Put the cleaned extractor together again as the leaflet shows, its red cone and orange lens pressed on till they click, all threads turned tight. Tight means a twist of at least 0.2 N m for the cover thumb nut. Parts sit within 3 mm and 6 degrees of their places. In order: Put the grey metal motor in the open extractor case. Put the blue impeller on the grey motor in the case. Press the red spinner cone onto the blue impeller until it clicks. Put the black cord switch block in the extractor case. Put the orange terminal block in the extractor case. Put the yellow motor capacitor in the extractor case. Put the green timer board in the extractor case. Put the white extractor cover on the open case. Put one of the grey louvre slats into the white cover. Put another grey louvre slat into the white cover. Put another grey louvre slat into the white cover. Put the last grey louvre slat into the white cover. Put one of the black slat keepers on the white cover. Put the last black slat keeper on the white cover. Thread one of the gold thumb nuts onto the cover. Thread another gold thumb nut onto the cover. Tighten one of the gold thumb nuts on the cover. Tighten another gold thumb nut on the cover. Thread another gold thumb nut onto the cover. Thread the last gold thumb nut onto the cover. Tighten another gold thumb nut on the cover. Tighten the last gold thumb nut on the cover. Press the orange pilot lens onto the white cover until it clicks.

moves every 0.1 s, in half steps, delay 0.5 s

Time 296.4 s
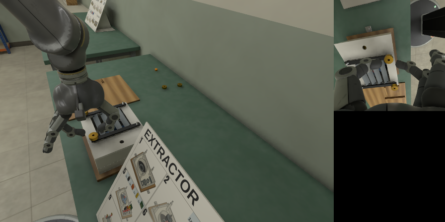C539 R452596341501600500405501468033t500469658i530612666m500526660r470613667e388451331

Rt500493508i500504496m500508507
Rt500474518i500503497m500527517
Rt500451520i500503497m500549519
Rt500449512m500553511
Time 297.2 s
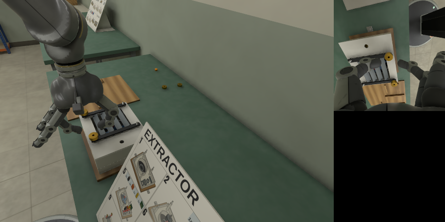C539 R452593342501600500405501468050t500463665i530622659m500536668r470624658e386450330

R500498500500498500500t500500499i500502498m500496500
R500486500500480500500t500510499m500488499
R500476500500458500500m500489499
R500482498500428502500t500510499i500503497m500490499
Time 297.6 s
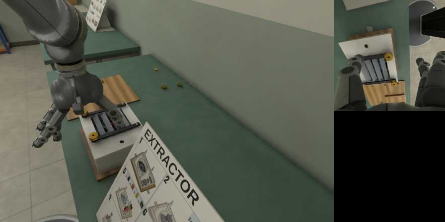C539 R452593342501600500405501468152t500414678i530622659m500589679r470624658e386450330

R502494500498402502500t500508499m500489499
R502500500498390500500t500507500m500488500
R500502500500390500500t500507500m500488500
R500502500500390500500t500507500m500487501
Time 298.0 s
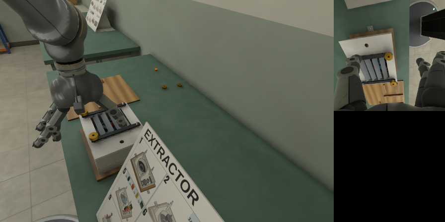C539 R452591342501600500408501462150t500412677i530622660m500585679r470624658e386449328

R500502500500394500500t500507499m500487500
R500500500500396500500t500507500m500488500
R500500500500398500500t500508500m500488500
R500502500500398500500t500509500m500488500
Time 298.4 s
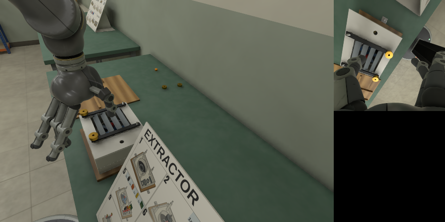C539 R452589342501600500443500418127t500423676i530621660m500573678r470624658e390446318

R500502500498398500500t500510500m500488500
R500500500498402500500t500510500m500488500
R500500500500402500500t500510500m500488500
R500502500500404500500t500510500m500488500
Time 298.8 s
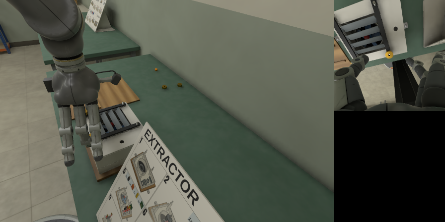C539 R452590342501600500533500406101t500431676i530621661m500556678r470624658e394445313

R500502500500404498500t500509500m500489500
R502500500500404498500t500511500m500495500
R500500498500404500500t500512500m500496500
R500502498500406500500t500512500
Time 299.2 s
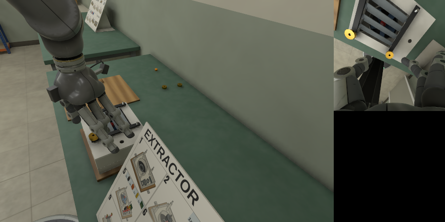C539 R452590342501600500590499456078t500441676i530621661m500542678r470624658e396445311

R500502500502408500500t500512500
R500502500502408500500
R502502498500408500500t500505499i500503498m500491498r500499500
R502500498500406500500t500504500i500504496m500499500r500501499
